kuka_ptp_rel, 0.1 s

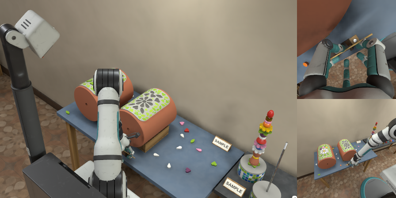R joints -44 44 114 -49 15 -89, 459 321 17, 27 0 -96, -96 1 -27, 49, tips 0 -17 141, 37 1 144, 23 33 147, -24 33 146, -37 2 144. Torso joints 649. Base. Camera -403 -521 1298, 62 50 -61, 65 -76 4

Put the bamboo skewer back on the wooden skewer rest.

PTP_REL {A1 -0.09, A2 -0.21, A3 0.20, A4 0.00, A5 0.03, A6 0.08}
GRIP(49.6)
